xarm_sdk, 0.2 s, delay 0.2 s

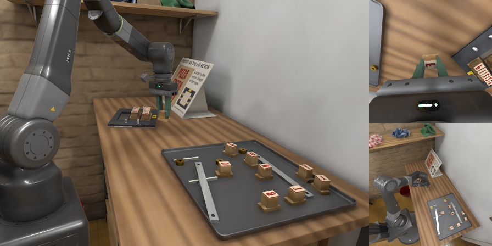R 528 181 94, 4 -3 -100, -35 94 -4, 29. Base. Camera 78 -677 365, 51 80 -31, 85 -52 5
arm.set_servo_cartesian([527.7, 181.5, 93.9, -177.6, 1.7, -159.7])
arm.set_gripper_position(223)
base.move(0.0, 0.0, 0.0)

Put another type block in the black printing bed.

arm.set_servo_cartesian([502.3, 284.1, 93.9, -176.2, 0.9, -135.4])
arm.set_gripper_position(0)
